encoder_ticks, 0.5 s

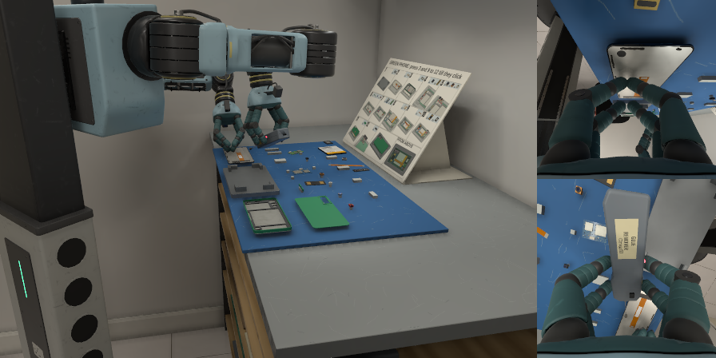R joints 85 28 -91 95 85 -102 -92, 448 -122 93, -9 -23 -97, -94 35 0, 31, tips 19 -24 131, 19 24 130, -19 26 131, -19 -24 130. L joints 64 25 -73 68 -74 86 -2, 470 42 42, -40 -50 -77, 78 -63 1, 0, tips 18 7 130, 19 -7 129, -19 -8 130, -19 9 131. Torso joints 710. Base. Camera -467 -881 401, 72 60 -33, 64 -77 -1
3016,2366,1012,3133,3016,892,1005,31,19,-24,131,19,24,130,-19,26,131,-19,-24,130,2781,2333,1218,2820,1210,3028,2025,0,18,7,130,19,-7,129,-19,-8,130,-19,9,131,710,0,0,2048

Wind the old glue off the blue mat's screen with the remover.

3004,2148,1001,2847,2993,914,938,17,19,-5,124,18,-8,114,-20,-4,120,-20,7,117,2775,2329,1215,2812,1207,3025,2020,2,19,9,131,19,-9,130,-19,-8,131,-19,9,131,713,0,0,2048
